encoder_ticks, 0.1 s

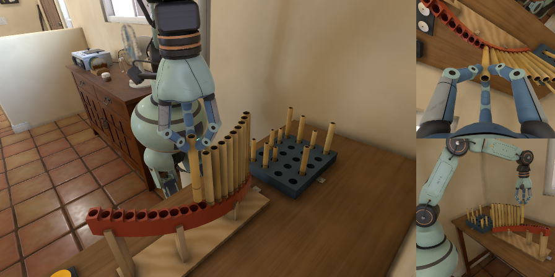R joints 27 23 81 3 69 -119, 478 -240 300, 0 0 -100, -1 100 0, 11, tips 0 -14 145, 11 7 145, -12 7 145. Torso joints 287. Base. Camera 780 -421 520, -69 50 -52, 62 79 -7
2355,2313,2972,2085,2836,696,11,0,-14,145,11,7,145,-12,7,145,287,0,0,2048

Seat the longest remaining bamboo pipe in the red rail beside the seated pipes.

2351,2307,2992,2091,2816,697,0,0,0,137,-8,-1,134,7,-5,132,287,0,0,2048
